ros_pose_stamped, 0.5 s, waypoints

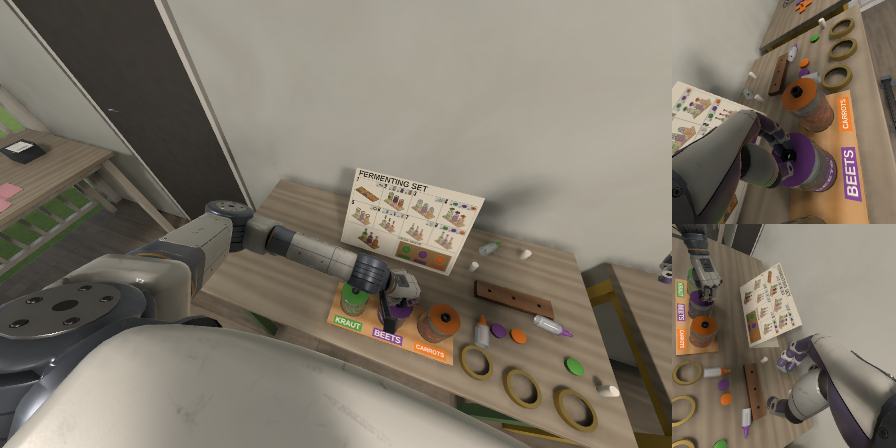R 440 -460 427, 0 0 -100, 64 77 0, 44, tips 15 17 124, 24 76 125, 6 77 125, -10 40 66, -21 39 60. L 376 -65 145, 0 -2 -100, -53 85 -2, 13, tips 14 -35 124, 24 -63 125, 6 -64 125, -10 -43 56, -22 -42 50. Base. Head 20 52. Camera 120 26 768, 57 21 -79, 35 -94 0
right_pose: {position: {x: 0.4404, y: -0.4599, z: 0.4270}, orientation: {x: 0.342, y: 0.940, z: -0.001, w: 0.000}}
right_gripper: {position: 0.0444}
right_thumb: {thumb_x: 0.0150, thumb_y: 0.0171, thumb_z: 0.1242}
right_index: {index_x: 0.0236, index_y: 0.0764, index_z: 0.1253}
right_middle: {middle_x: 0.0060, middle_y: 0.0767, middle_z: 0.1253}
right_ring: {ring_x: -0.0096, ring_y: 0.0399, ring_z: 0.0664}
right_little: {little_x: -0.0213, little_y: 0.0388, little_z: 0.0595}
left_pose: {position: {x: 0.3755, y: -0.0647, z: 0.1449}, orientation: {x: 0.278, y: -0.961, z: 0.010, w: 0.004}}
left_gripper: {position: 0.0131}
left_thumb: {thumb_x: 0.0142, thumb_y: -0.0353, thumb_z: 0.1241}
left_index: {index_x: 0.0241, index_y: -0.0631, index_z: 0.1250}
left_middle: {middle_x: 0.0058, middle_y: -0.0636, middle_z: 0.1247}
left_ring: {ring_x: -0.0101, ring_y: -0.0433, ring_z: 0.0558}
left_little: {little_x: -0.0218, little_y: -0.0419, little_z: 0.0505}
base: {forward: 0.0000, left: 0.0000, turn_left: 0.000}
head: {pan: 0.353, tilt: 0.913}

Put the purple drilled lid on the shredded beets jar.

right_pose: {position: {x: 0.4405, y: -0.4594, z: 0.4267}, orientation: {x: 0.342, y: 0.940, z: -0.001, w: 0.000}}
right_gripper: {position: 0.0446}
right_thumb: {thumb_x: 0.0152, thumb_y: 0.0170, thumb_z: 0.1242}
right_index: {index_x: 0.0236, index_y: 0.0765, index_z: 0.1253}
right_middle: {middle_x: 0.0060, middle_y: 0.0767, middle_z: 0.1254}
right_ring: {ring_x: -0.0096, ring_y: 0.0399, ring_z: 0.0665}
right_little: {little_x: -0.0211, little_y: 0.0388, little_z: 0.0596}
left_pose: {position: {x: 0.3756, y: -0.0649, z: 0.1459}, orientation: {x: 0.278, y: -0.961, z: 0.009, w: 0.004}}
left_gripper: {position: 0.0203}
left_thumb: {thumb_x: 0.0140, thumb_y: -0.0304, thumb_z: 0.1247}
left_index: {index_x: 0.0240, index_y: -0.0677, index_z: 0.1254}
left_middle: {middle_x: 0.0058, middle_y: -0.0682, middle_z: 0.1250}
left_ring: {ring_x: -0.0102, ring_y: -0.0436, ring_z: 0.0556}
left_little: {little_x: -0.0213, little_y: -0.0415, little_z: 0.0513}
base: {forward: 0.0000, left: 0.0001, turn_left: 0.000}
